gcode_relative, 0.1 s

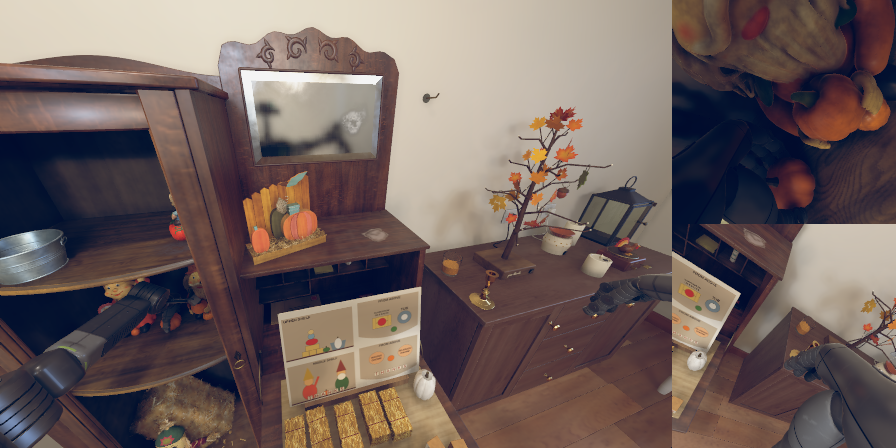R 314 -397 487, 0 0 -100, 99 14 0, 96, tips 15 -12 123, 21 106 124, 4 106 125, -13 107 122, -28 104 102. L 571 594 144, -9 25 -96, -94 -33 0, 48, tips 15 -15 124, 21 -79 125, 4 -78 125, -12 -72 122, -28 -74 109. Base. Camera 83 6 768, 89 6 -45, 7 -100 0

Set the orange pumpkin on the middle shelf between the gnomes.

T2 G91 G1 X0.0 Y0.0 Z0.0 A0.0 B0.0 C0.0 S50.2
T2 M100 (thumb) -1.2 14.9 1.8
T2 M100 (index) 0.0 -10.7 1.0
T2 M100 (middle) -0.1 -7.6 1.1
T2 M100 (ring) 0.0 -1.5 0.0
T2 M100 (little) 0.0 -1.7 0.0
